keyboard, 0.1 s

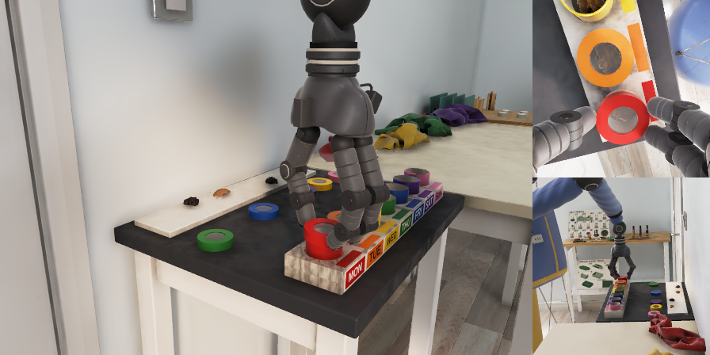R 75 203 504, 0 100 0, 58 0 -82, 47, tips 0 -35 176, 15 34 178, -15 34 178. Camera 274, 0 28 96, 100 -1 0

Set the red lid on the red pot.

> z2
